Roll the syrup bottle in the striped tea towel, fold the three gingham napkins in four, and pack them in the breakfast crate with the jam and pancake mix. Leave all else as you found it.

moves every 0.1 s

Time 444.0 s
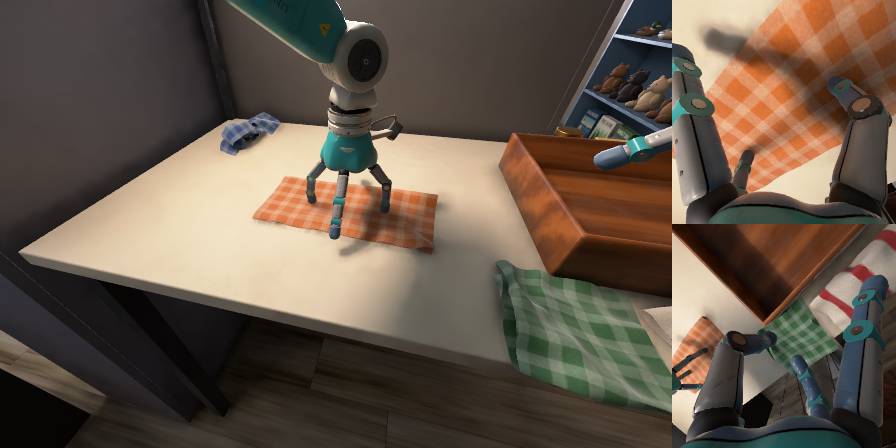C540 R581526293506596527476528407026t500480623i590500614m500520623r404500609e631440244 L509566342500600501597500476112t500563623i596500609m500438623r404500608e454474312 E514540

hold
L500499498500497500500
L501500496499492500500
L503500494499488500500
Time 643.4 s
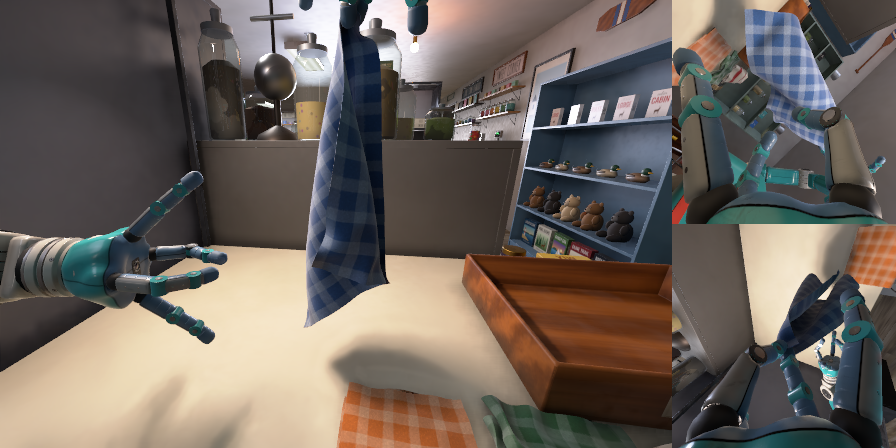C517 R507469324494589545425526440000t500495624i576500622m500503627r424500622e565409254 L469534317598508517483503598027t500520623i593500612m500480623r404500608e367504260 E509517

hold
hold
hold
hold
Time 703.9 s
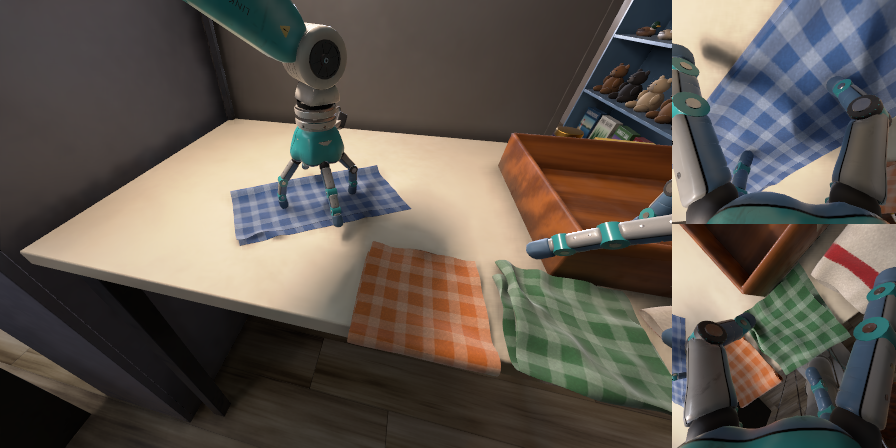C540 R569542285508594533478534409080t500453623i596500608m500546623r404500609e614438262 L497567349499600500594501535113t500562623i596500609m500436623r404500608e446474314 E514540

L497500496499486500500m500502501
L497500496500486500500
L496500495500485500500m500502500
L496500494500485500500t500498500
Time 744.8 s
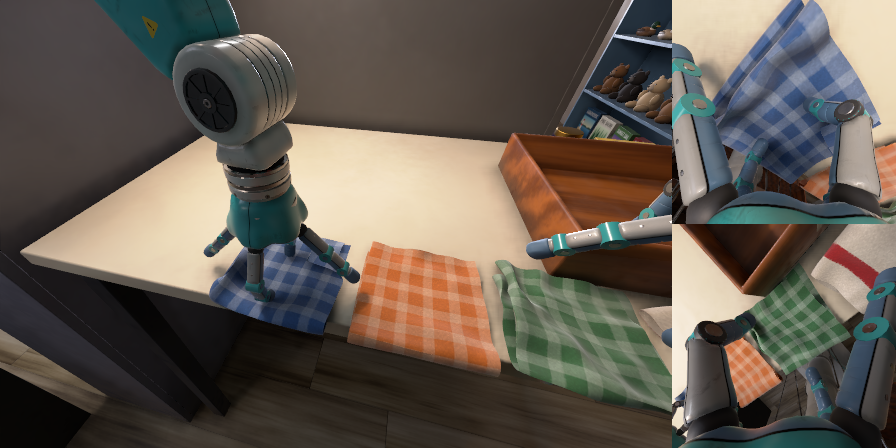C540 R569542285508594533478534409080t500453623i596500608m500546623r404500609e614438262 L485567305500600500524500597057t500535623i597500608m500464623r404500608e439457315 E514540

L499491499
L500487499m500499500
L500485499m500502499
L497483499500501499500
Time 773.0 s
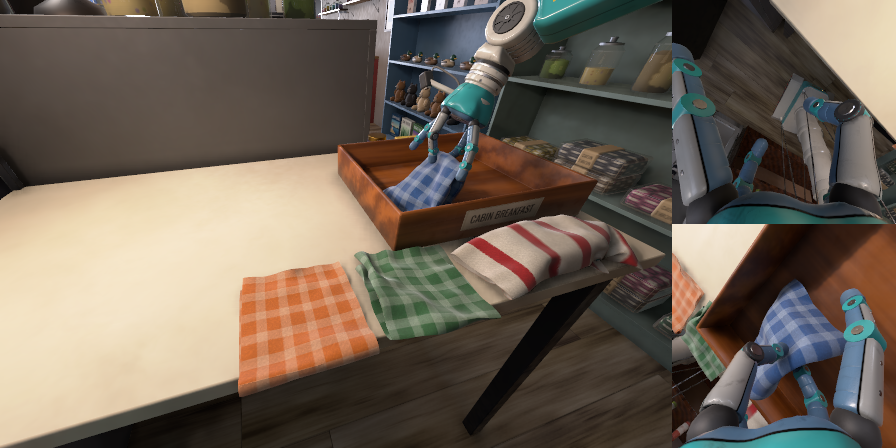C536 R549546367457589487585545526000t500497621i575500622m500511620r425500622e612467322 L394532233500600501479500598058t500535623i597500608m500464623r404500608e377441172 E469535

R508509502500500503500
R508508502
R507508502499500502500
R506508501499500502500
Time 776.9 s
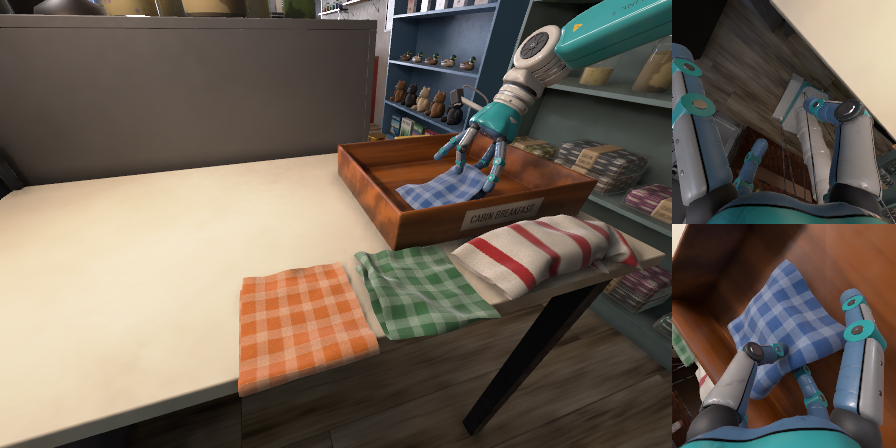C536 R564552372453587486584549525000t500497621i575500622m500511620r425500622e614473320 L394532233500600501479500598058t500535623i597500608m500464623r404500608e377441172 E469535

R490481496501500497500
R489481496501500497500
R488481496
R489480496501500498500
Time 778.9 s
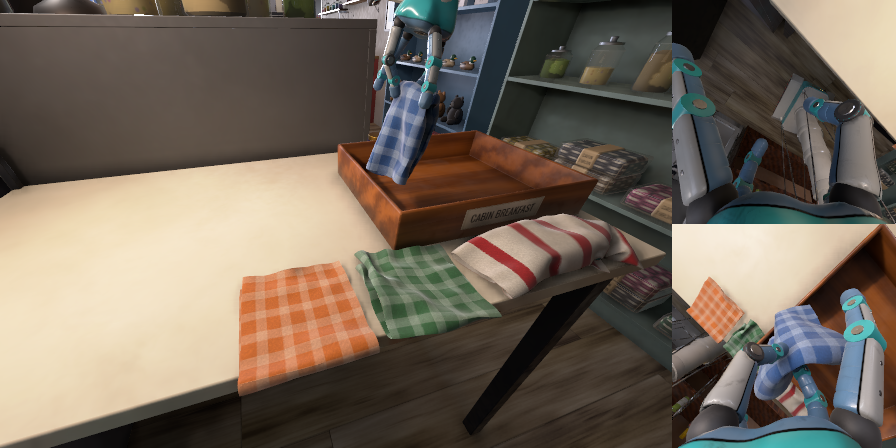C536 R525516360472596492592530527000t500497621i575500622m500511620r425500622e602455326 L394532233500600501479499598058t500535623i597500608m500464623r404500608e377441171 E469535

R478497493
R478499493
R478501493501500499500
R478502493
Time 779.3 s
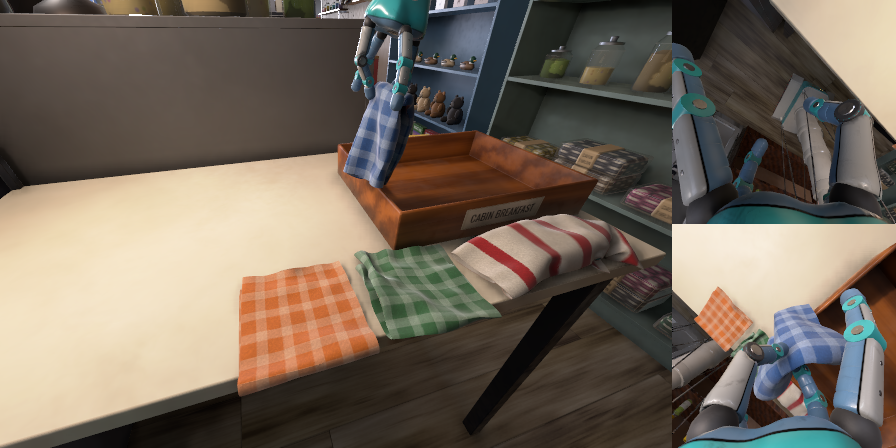C536 R516517358473596492592528527000t500497621i575500622m500511620r425500622e596455329 L394532233500600501479499598058t500535623i597500608m500464623r404500608e377441171 E469535

R481504494
R484505494
R488506495
R491506497
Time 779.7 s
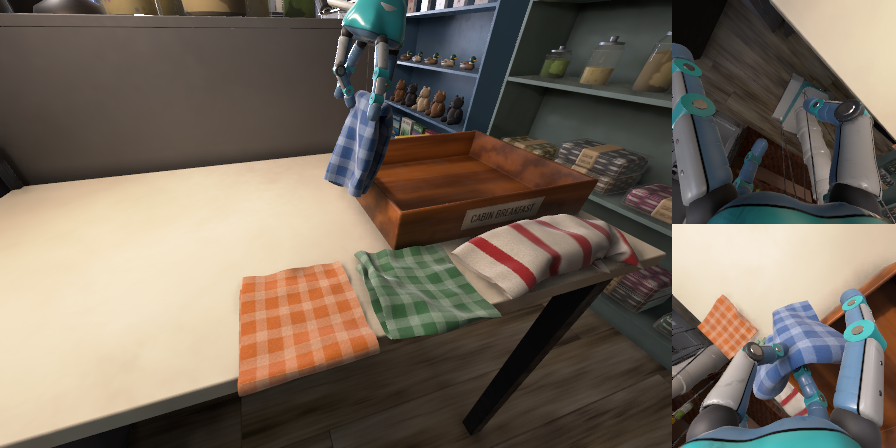C536 R509519356473596492592528527000t500497621i575500622m500511620r425500622e590457331 L394532233500600501479500598058t500535623i597500608m500464623r404500608e377441171 E469535

R496507498
R500508499
R501510499
R501511499
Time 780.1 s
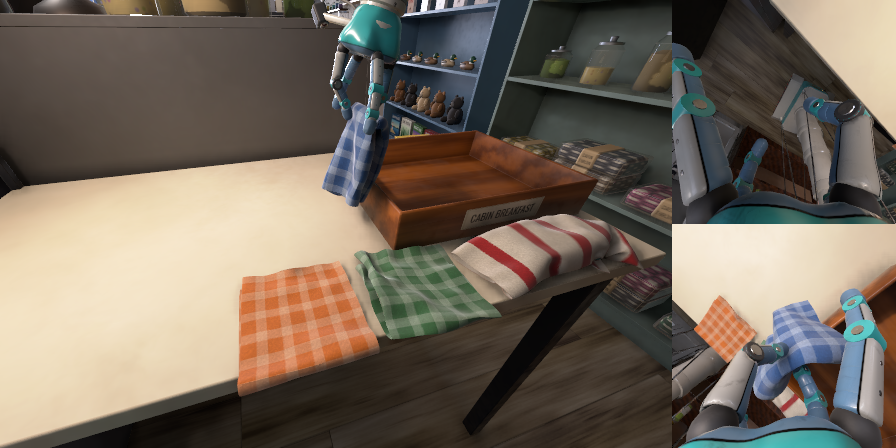C536 R508524355473596492592528527000t500497621i575500622m500511620r425500622e589459332 L394532233500600501479500598058t500535623i597500608m500464623r404500608e377441171 E469535

R500512499500500501500
R500513499
R501508500
hold
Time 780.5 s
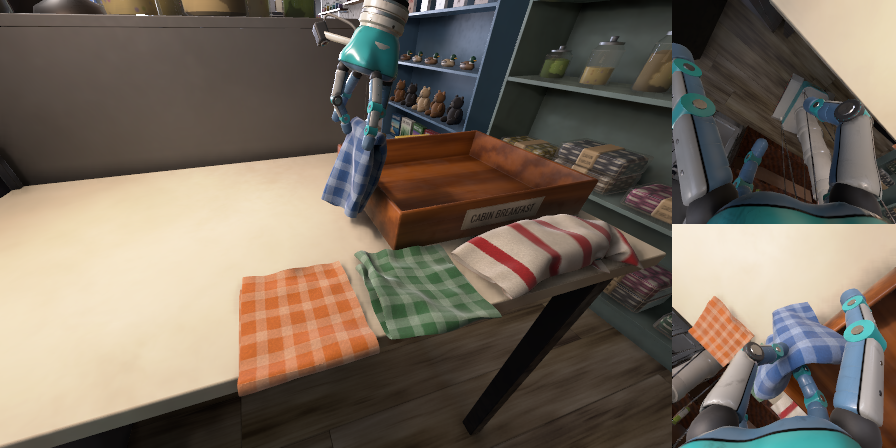C536 R508528355472596492592529527000t500497621i575500622m500511620r425500622e589461332 L394532233500600501479500598058t500535623i597500608m500464623r404500608e377441171 E469535

hold
hold
hold
hold
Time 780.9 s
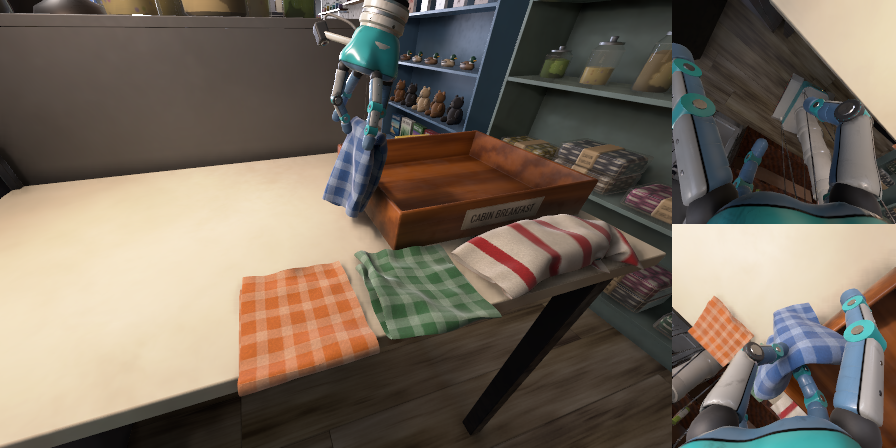C536 R508528355472596492592529527000t500497621i575500622m500511620r425500622e589461332 L394532233500600501479500598058t500535623i597500608m500464623r404500608e377441171 E469535

hold
hold
R500499499
hold
hold
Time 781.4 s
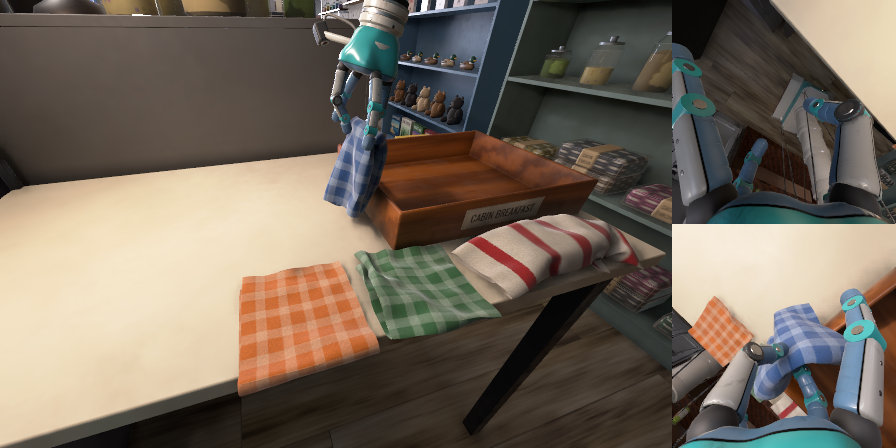C536 R508528355472596492592529527000t500497621i575500622m500511620r425500622e589461332 L394532233500600501479500598058t500535623i597500608m500464623r404500608e377441171 E469535

R501499499
R506500501499500501500
R512502503499500502500
R515504504499500503500
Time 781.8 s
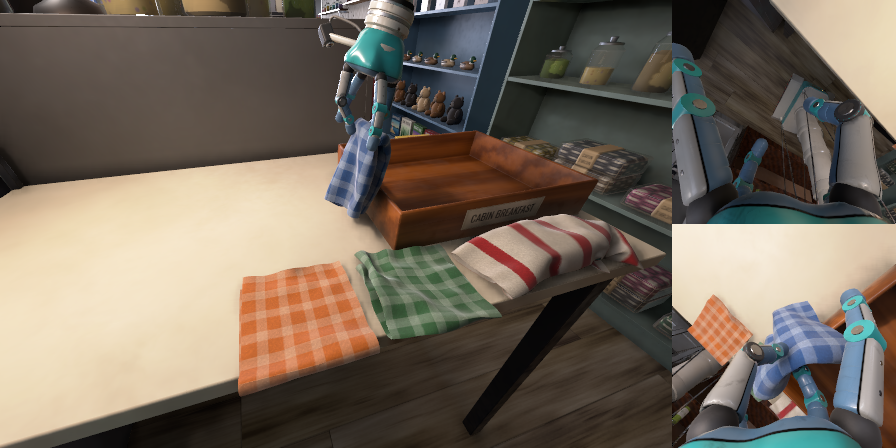C536 R511529356471595491591531527000t500497621i575500622m500511620r425500622e591462331 L394532233500600501479500598058t500535623i597500608m500464623r404500608e377441171 E469535

R514505503499500503500
R514505503499500503500
R513505503500500503500
R514506503500500503500
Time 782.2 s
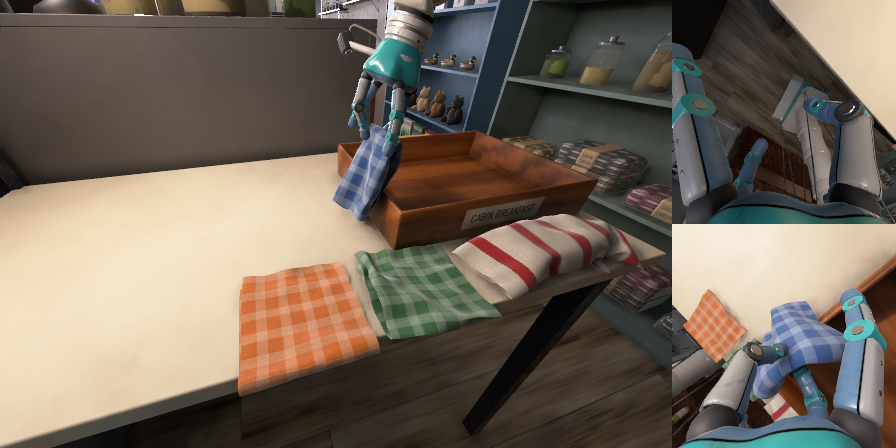C536 R517532358467594490590535526000t500497621i575500622m500511620r425500622e597463330 L394532233500600501479500598058t500535623i597500608m500464623r404500608e377441171 E469535

R513506503499500503500e510502496
R513507503499500503500e509500496
R512507503499500503500
R513509503499500503500
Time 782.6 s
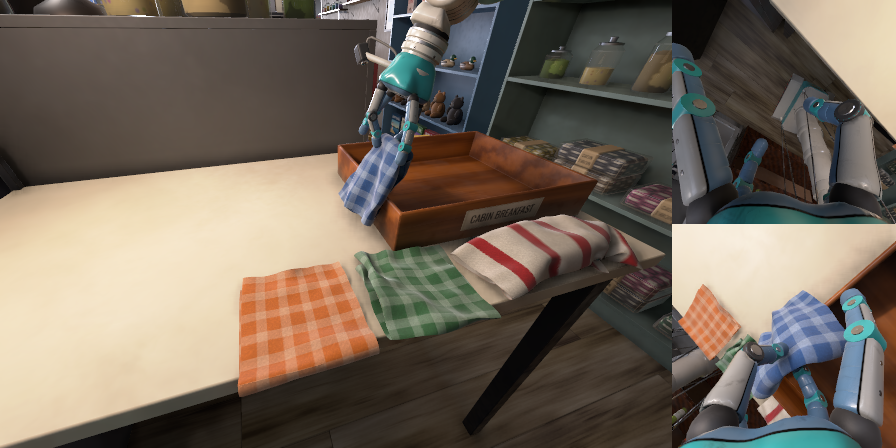C536 R522536359462592489588539526000t500497621i575500622m500511620r425500622e600464328 L394532233500600500479500598058t500535623i597500608m500464623r404500608e377441172 E469535

R513508503499500504500
R512509502499500504500
R511509503499500503500
R511510503499500503500
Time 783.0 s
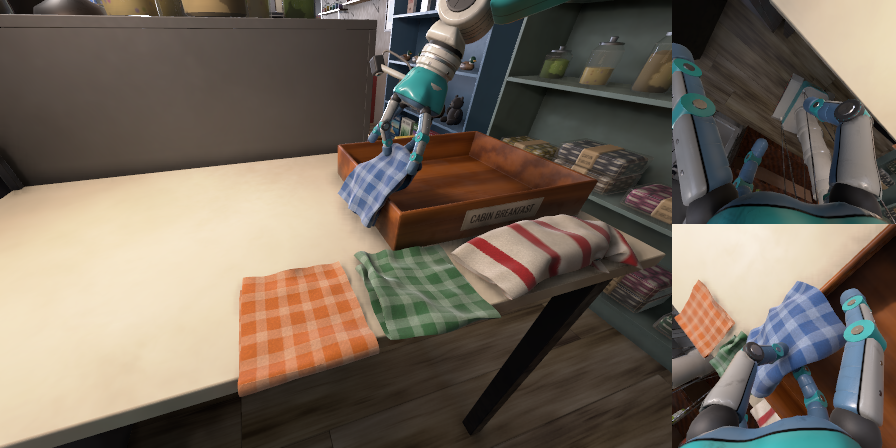C536 R526540361458590487586544525000t500497621i575500622m500511620r425500622e604467326 L394532233500600501479500598058t500535623i597500608m500464623r404500608e377441172 E469535

R511510503499500503500
R510510502500500503500
R510510502500500503500
R509510502499500502500
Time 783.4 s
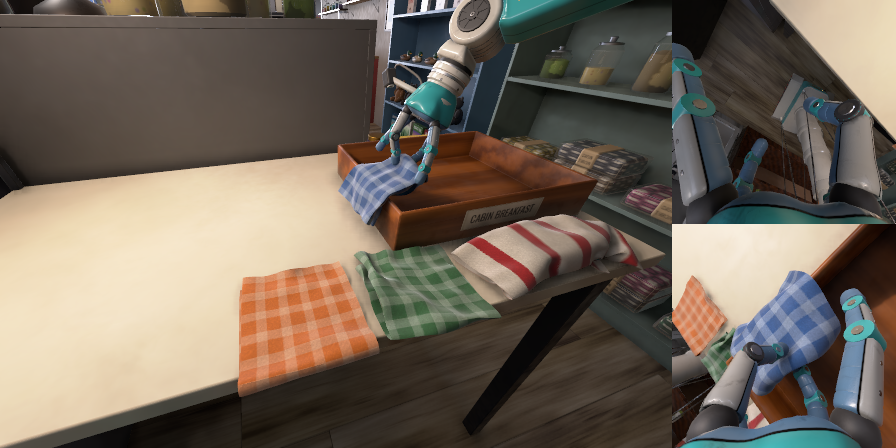C536 R531545362454588487584548525000t500497621i575500622m500511620r425500622e606470325 L394532233500600501479499598058t500535623i597500608m500464623r404500608e377441172 E469535

R508510502499500502500
R508510501500500502500
R508510501500500502500
R508510502499500502500
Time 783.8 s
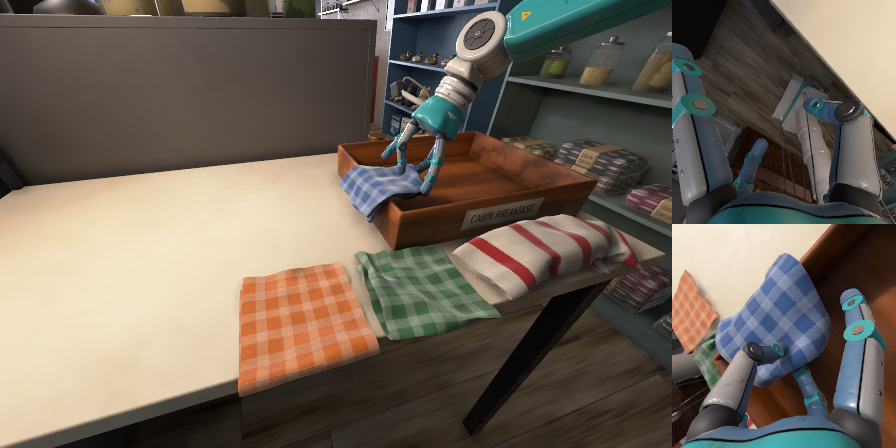C536 R534550363451586486582551525000t500497621i575500622m500511620r425500622e608473324 L394532233500600501479500598058t500535623i597500608m500464623r404500608e377441172 E469535

R507510501499500502500
R504506501500500502500
hold
hold
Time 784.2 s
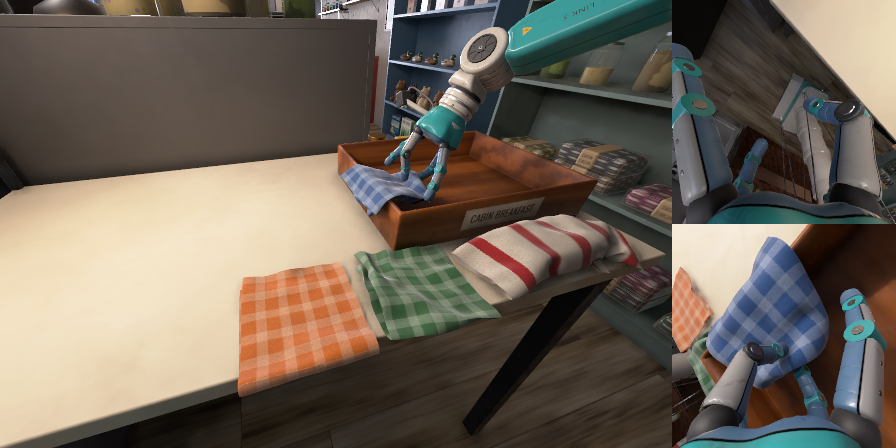C536 R536553364449585485581553524000t500497621i575500622m500511620r425500622e608475324 L394532233500600501479500598058t500535623i597500608m500464623r404500608e377441172 E469535

hold
hold
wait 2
R504502500
R507506501
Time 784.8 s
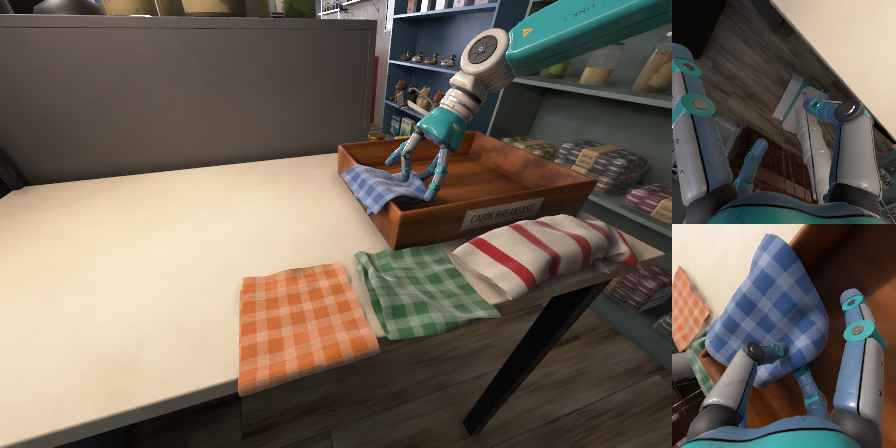C536 R537554364449585485581553524000t500497621i575500622m500511620r425500622e608475324 L394532233500600501479500598058t500535623i597500608m500464623r404500608e377441172 E469535

R509507502
R509506502
R509505502
R509505502
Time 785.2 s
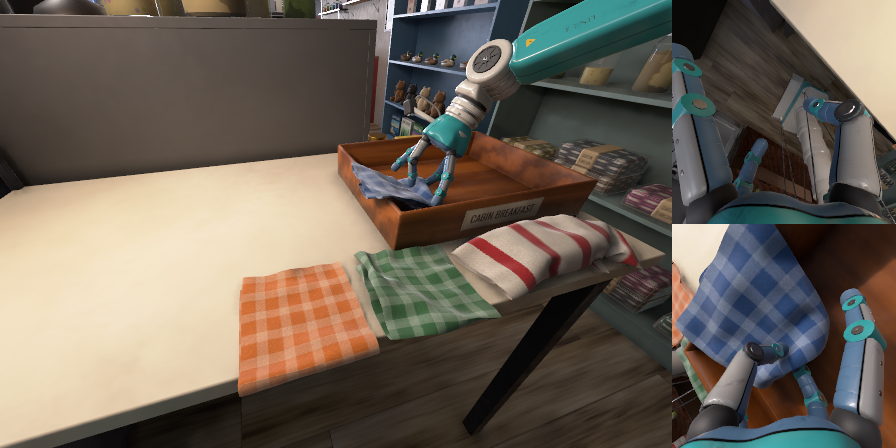C536 R540557365449585485581553524000t500497621i575500622m500511620r425500622e609477323 L394532233500600501479500598058t500535623i597500608m500464623r404500608e377441172 E469535

R509504502
R508503501
R508502502
R508501502
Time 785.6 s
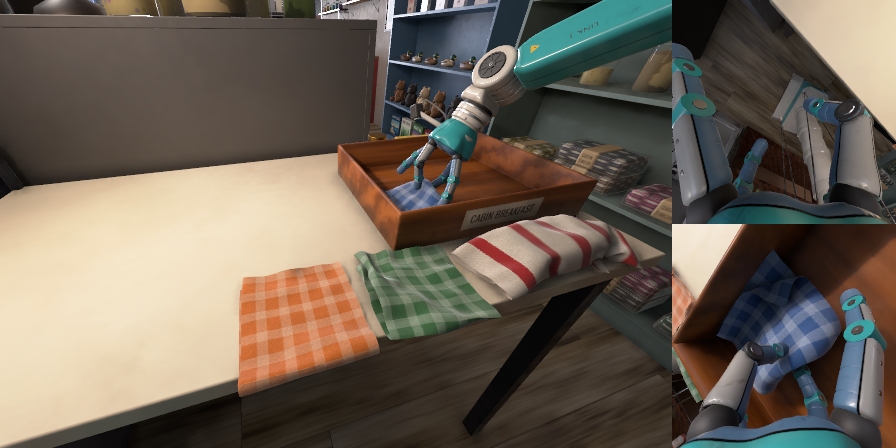C536 R544558366449585485581553524000t500497621i575500622m500511620r425500622e609478323 L394532233500600501479500598058t500535623i597500608m500464623r404500608e377441172 E469535

R508501502
R509501502
R509501502
R508500501
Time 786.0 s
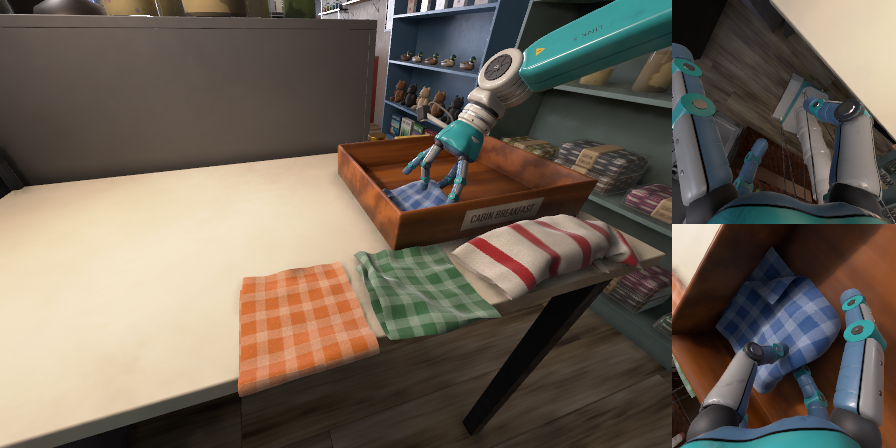C536 R547559367449585485581553524000t500497621i575500622m500511620r425500622e610479322 L394532233500600501479500598058t500535623i597500608m500464623r404500608e377441172 E469535

R507499501
R508499502
R508500502
R508500502
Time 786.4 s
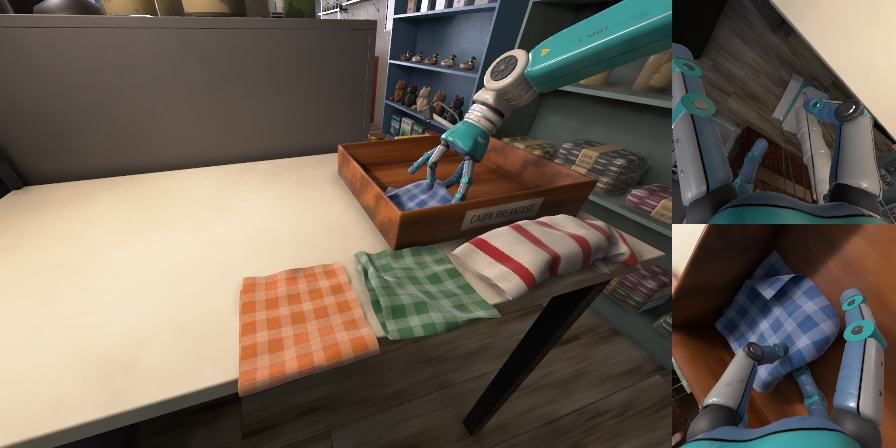C536 R550560368449585485581553524000t500497621i575500622m500511620r425500622e611479322 L394532233500600501479500598058t500535623i597500608m500464623r404500608e377441172 E469535

R507499501
R507498502
R508499502
R508499502
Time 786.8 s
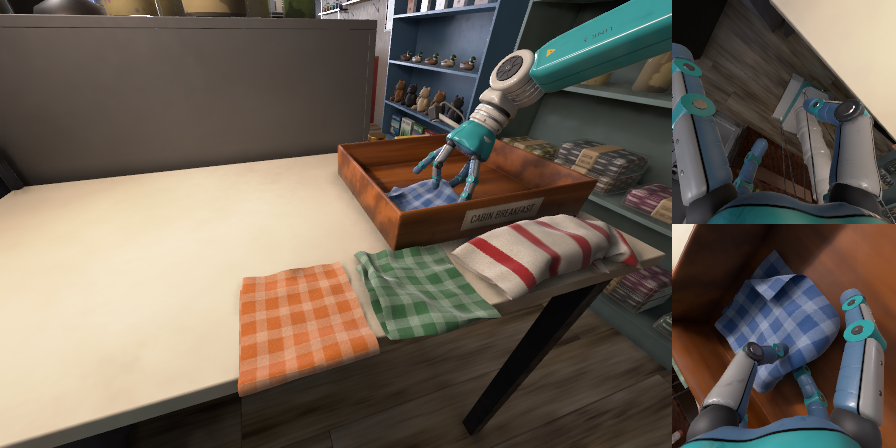C536 R554560369449585485581553524000t500497621i575500622m500511620r425500622e612479321 L394532233500600501479500598058t500535623i597500608m500464623r404500608e377441172 E469535

R507499501
R506499501
R504499500
R502499500
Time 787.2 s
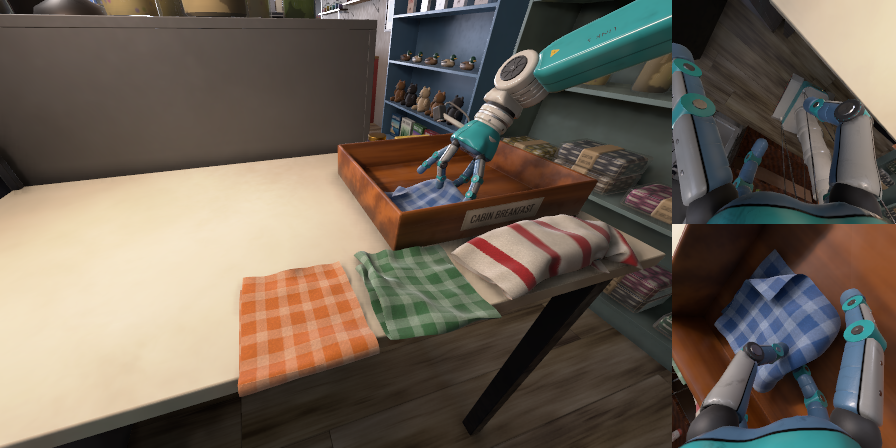C536 R555560369449585485581553524000t500497621i575500622m500511620r425500622e612479321 L394532233500600501479500598058t500535623i597500608m500464623r404500608e377441172 E469535

hold
hold
R496494498500500499500
R493490497501500497500
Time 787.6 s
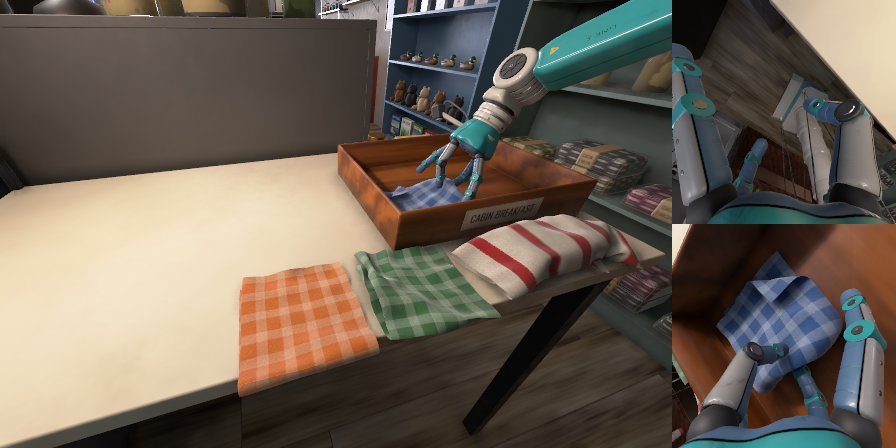C536 R554559369450585485582552524000t500497621i575500622m500511620r425500622e612479321 L394532233500600501479500598058t500535623i597500608m500464623r404500608e377441172 E469535

R491488497501500497500
R490488496501500497500
R491488496501500497500
R491488497501500497500
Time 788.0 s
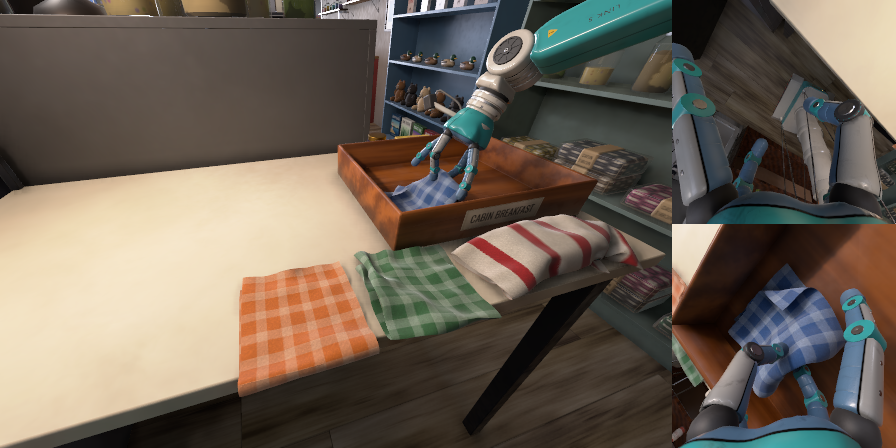C536 R551554368454588487584548525000t500497621i575500622m500511620r425500622e612475321 L394532233500600501479500598058t500535623i597500608m500464623r404500608e377441172 E469535

R490489497501500497500
R490489497501500497500
R490490496501500497500
R490490496501500497500
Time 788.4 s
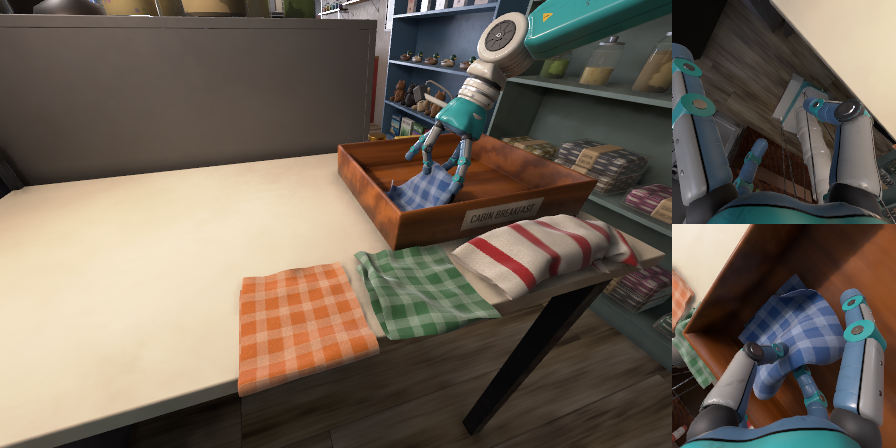C536 R546550367458590488586544526000t500497621i575500622m500511620r425500622e611472322 L394532233500600501479500598058t500535623i597500608m500464623r404500608e377441172 E469535

R489490497501500497500e495491504
R490491497
R494493498500500499500
R499496498500500499500
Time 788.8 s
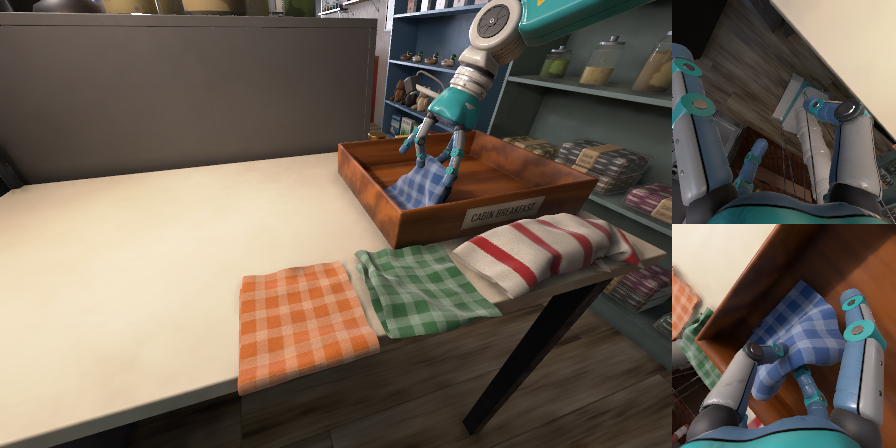C536 R543547366461591489587541526000t500497621i575500622m500511620r425500622e610469323 L394531233500600501479499598058t500535623i597500608m500464623r404500608e377441171 E469535

hold
hold
hold
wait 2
R504504501
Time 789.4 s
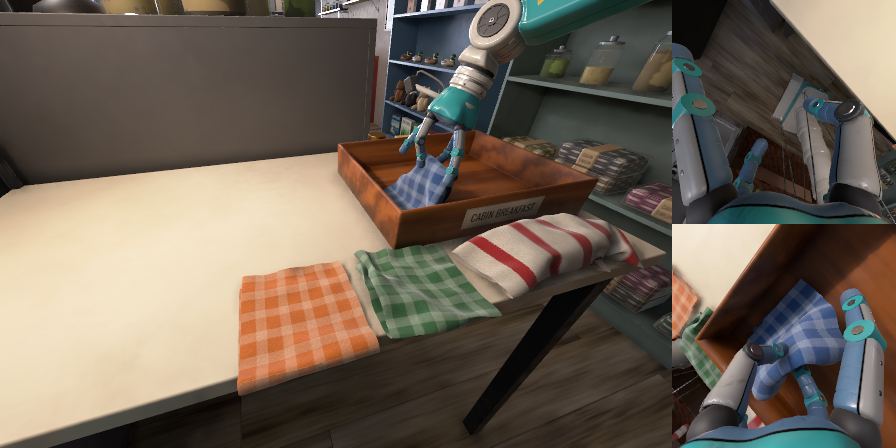C536 R543547366461591489588541526000t500497621i575500622m500511620r425500622e610468323 L394531233500600501479500598058t500535623i597500608m500464623r404500608e377441171 E469535

R508509502499500501500
R510510502499500502500
R510509502500500502500
R509509502
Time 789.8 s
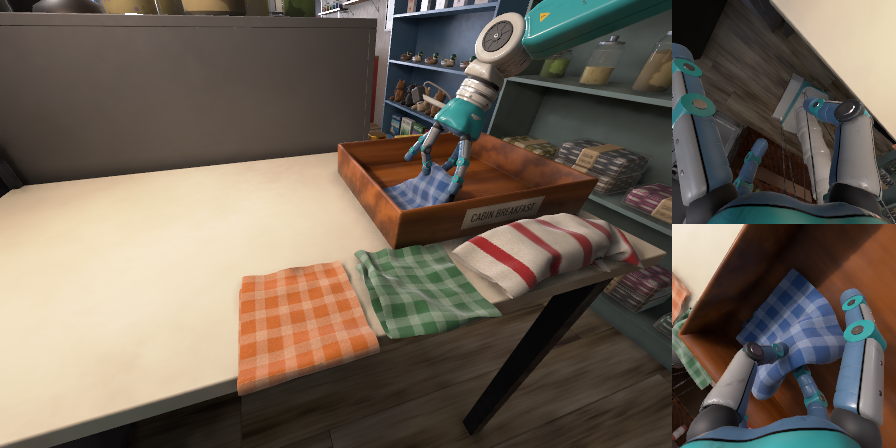C536 R547552367459590488587543526000t500497621i575500622m500511620r425500622e610471323 L394531233500600501479500598058t500535623i597500608m500464623r404500608e377441171 E469535

R508509501500500501500
R508509502499500502500
R508509502
R508509502
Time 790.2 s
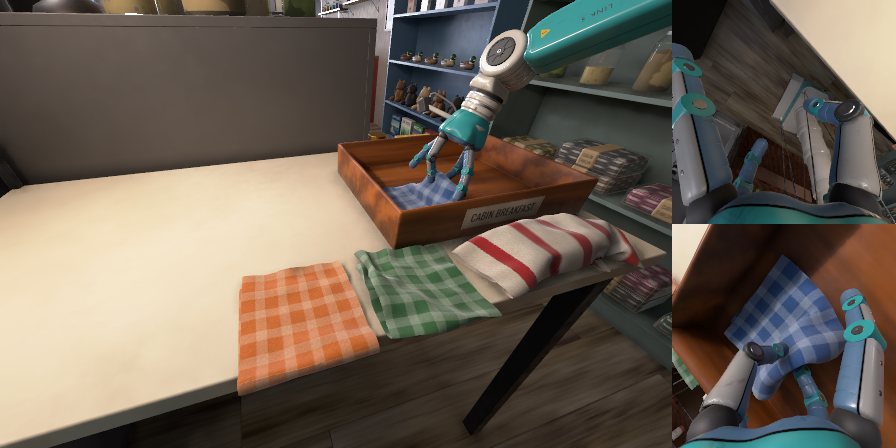C536 R550556368457589487586545525000t500497621i575500622m500511620r425500622e611474322 L394531233500600501479500598058t500535623i597500608m500464623r404500608e377441171 E469535

R508509501
R507508501500500501500
R506506501
R506506501
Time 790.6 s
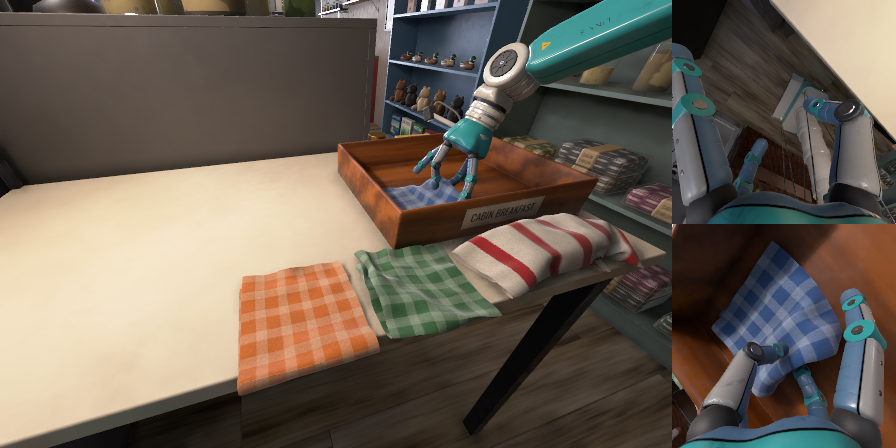C536 R553560369456589487585545525000t500497621i575500622m500511620r425500622e611476322 L394531233500600501479500598058t500535623i597500608m500464623r404500608e377441171 E469535

R505505501
R505504501
R504503501
R504503500
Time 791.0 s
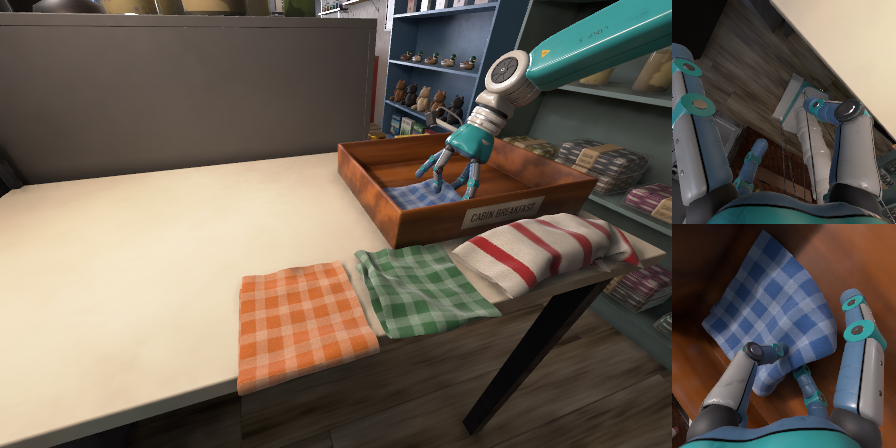C536 R555562369456589487585545525000t500497621i575500622m500511620r425500622e611478322 L394531233500600501479500598058t500535623i597500608m500464623r404500608e377441171 E469535

R503502500
hold
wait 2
R501499500t500507495i502500499m500489494r498500499
R502498500500500499500t500497499i509500495m500497498r492500496
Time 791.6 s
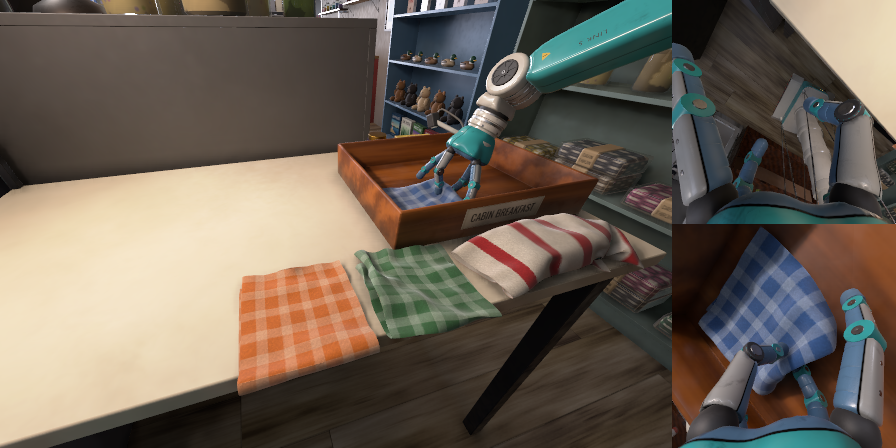C536 R556563369457589487585545525000t500497621i576500622m500511620r425500621e611478322 L394531233500600501479500598058t500535623i597500608m500464623r404500608e377441171 E469535

R502498500t500485502i514500492m500507502r484500491
R502498500501500499500t500482502i516500490m500511503r485500491
R503498500501500498500t500483502i514500490m500513503r489500492
R503498500501500498500t500492501m500508502r492500494
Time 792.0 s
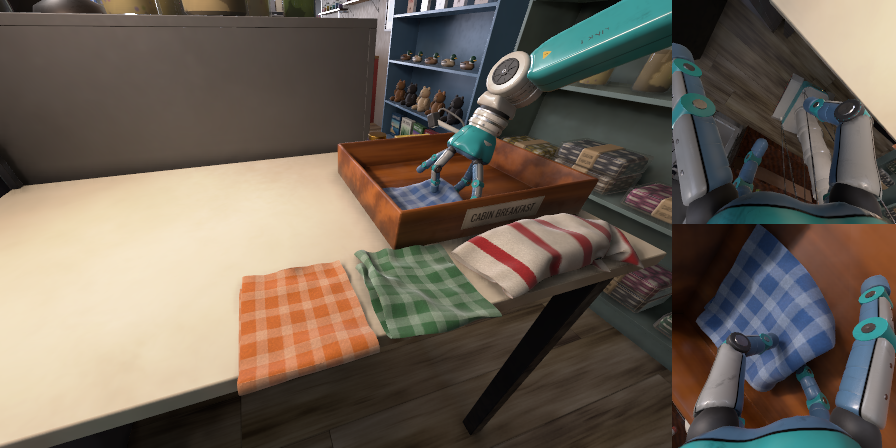C536 R556563370458590488586543526024t500481623i591500612m500518622r410500613e611478322 L394531233500600501479500598058t500535623i597500608m500464623r404500608e377441171 E469535

R503498500501500498500
R504498501501500498500r497500498
R504497501500500498500r498500499
R504497501500500497500
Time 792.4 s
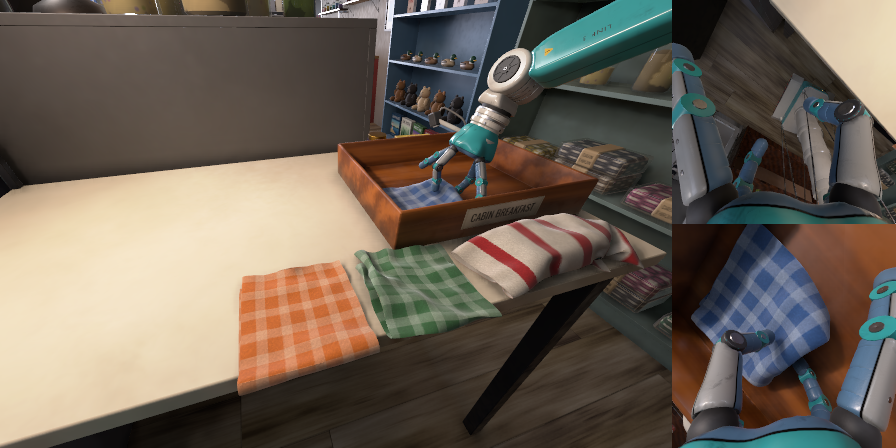C536 R558562370461591488588541526031t500478623i596500609m500522623r404500609e611477322 L394531233500600501479500598058t500535623i597500608m500464623r404500608e377441171 E469535

R504497501501500497500
R505497500501500498500
R506497500501500498500r499500499
R506496501501500498500
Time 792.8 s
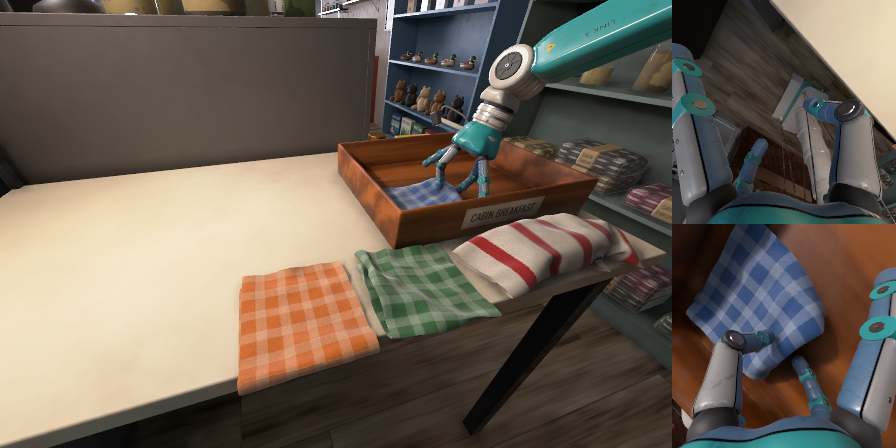C536 R560562371465593490589537527031t500478623i596500609m500522623r405500610e611475322 L394531233500600501479500598058t500535623i597500608m500464623r404500608e377441171 E469535

R506495501500500498500
R505493501500500498500
R503490501
R501487500
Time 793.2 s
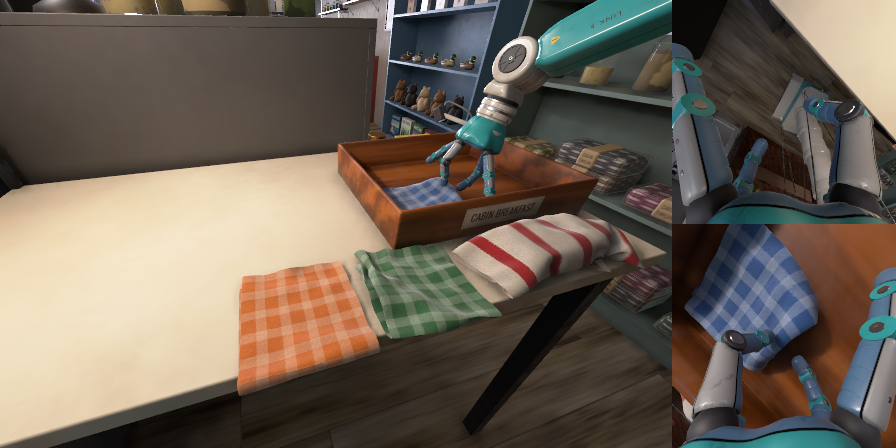C536 R562559371467594490590535527031t500478623i596500608m500522623r405500610e612474322 L394531233500600501479500598058t500535623i597500608m500464623r404500608e377441171 E469535

R500483499
R500480499
R500476499
R500474500
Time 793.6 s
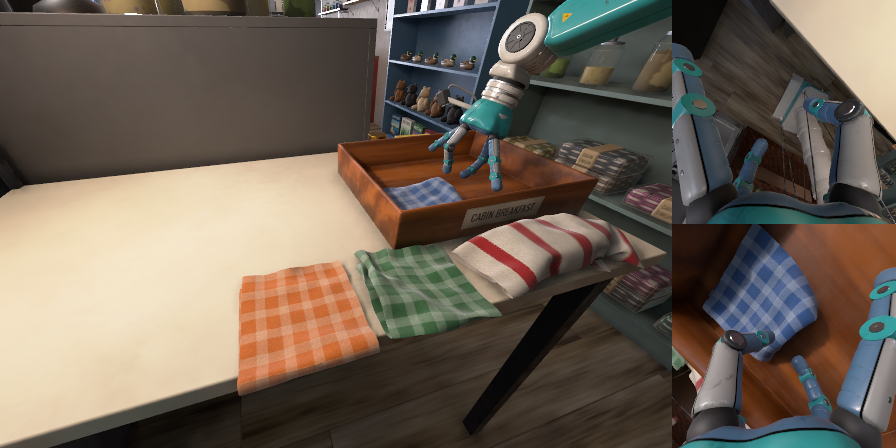C536 R562551371467594490590534527031t500478623i596500608m500522623r405500610e614469320 L394531233500600501479500598058t500535623i597500608m500464623r404500608e377441171 E469535

R500482500
hold
hold
hold
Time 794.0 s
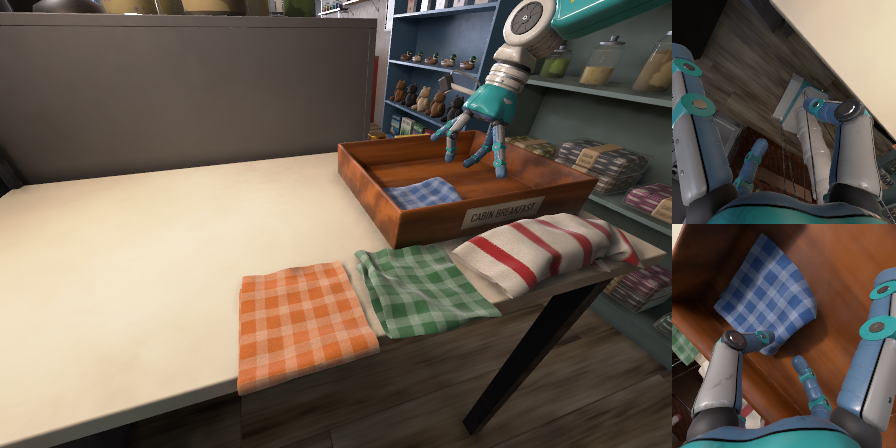C536 R562547371467594490590534527031t500478623i596500608m500522623r405500610e614467320 L394531233500600501479500598058t500535623i597500608m500464623r404500608e377441171 E469535

R492490493500503499500t500492500m500508500
R484481487500506499500t500484500m500517500
R480478484501508498500t500483500m500517500
R480481483501508498500
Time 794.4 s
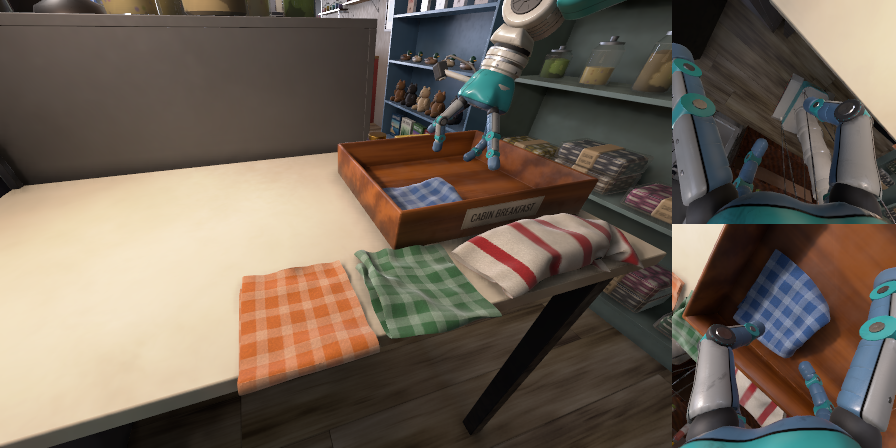C536 R555540366468595494593532519060t500463624i596500608m500536623r405500610e616463319 L394531233500600501479500598058t500535623i597500608m500464623r404500608e377441171 E469535

R479485483500508499500e501488498
R479489483500508499500e500490499
R478494481500510499500e499494500
R479498480500513500500e498498501
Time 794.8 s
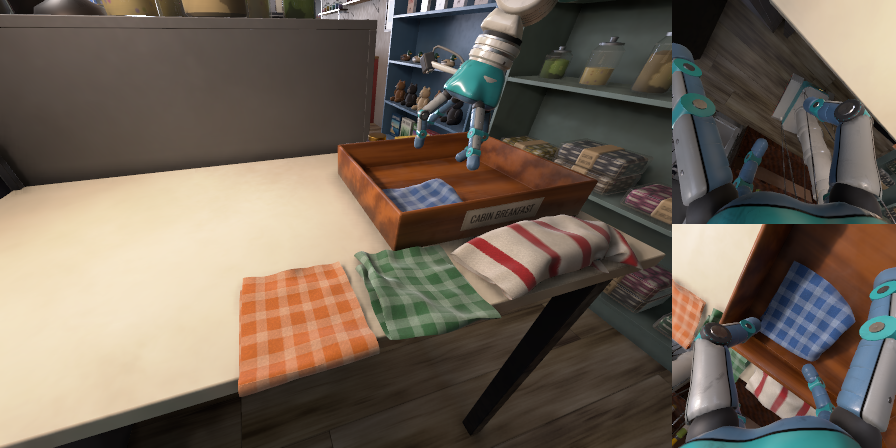C536 R546538359469595498595531506067t500460623i596500608m500540623r405500610e616460318 L394532233500600500479500598058t500535623i597500608m500464623r404500608e377441172 E469535

R478499479500514500500e498497501
R477499478500514500500
R477499477500514500500
R476498476500514500500
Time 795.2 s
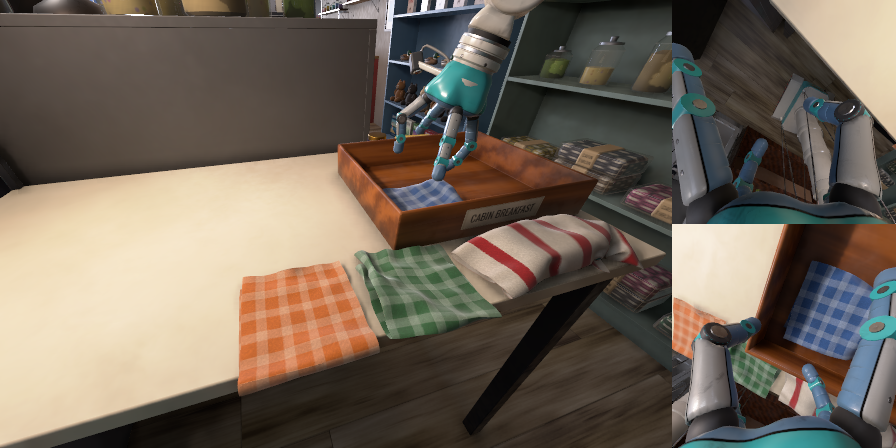C536 R536537350470595505594531486067t500460623i596500608m500540623r405500610e614459319 L394532233500600501479500598058t500535623i597500608m500464623r404500608e377441171 E469535

R476499475499514500500
R477499475499515500500
R477499475500515500500
R477499475500514500500
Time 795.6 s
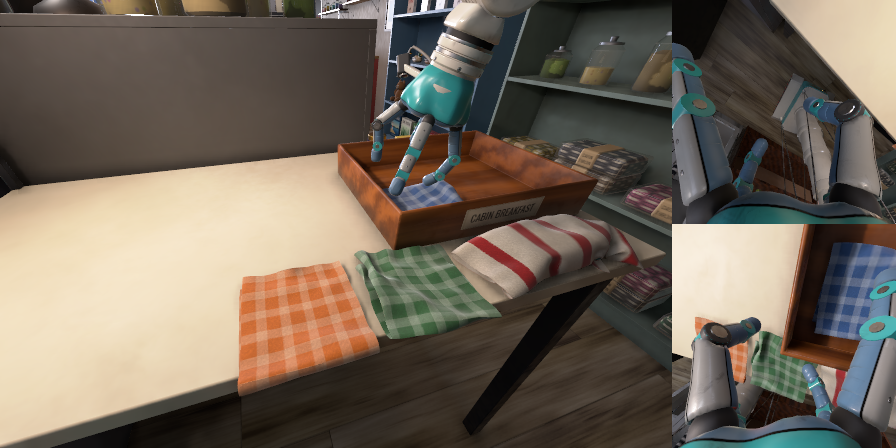C536 R526537339471595511589531466067t500460623i596500608m500540623r405500610e610460323 L394532233500600501479499598058t500535623i597500608m500464623r404500608e377441171 E469535

R477499475500514500500
R478499476500514500500
R478498476500514500500
R480498477500515500500e475508513
